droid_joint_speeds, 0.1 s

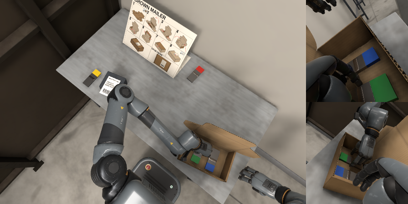R joints -2 54 13 131 96 -96 -46, 395 -271 946, 0 0 -100, 9 100 0, 52, tips 17 13 123, 27 80 124, 6 81 125, -16 81 121. L joints 64 51 -94 127 36 -41 40, 396 -44 820, 1 2 -100, -37 93 1, 43, tips 17 1 124, 26 -73 126, 6 -43 73, -13 -40 65. Torso joints 631. Base. Camera 192 130 1827, 25 18 -95, 62 -78 1

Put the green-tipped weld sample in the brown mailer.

[0.00, 0.00, 0.00, 0.01, 0.00, 0.00, 0.01, 0.46, 0.000, 0.000, 0.000, 0.000, 0.000, 0.000, 0.000, 0.000, 0.000, 0.000, 0.000, 0.000, 0.00, 0.01, 0.00, 0.01, 0.00, 0.00, 0.00, 0.43, 0.000, 0.000, 0.000, 0.004, -0.030, -0.005, 0.000, 0.000, 0.000, 0.003, 0.001, 0.010, -0.001, 0.000, 0.000, 0.00]
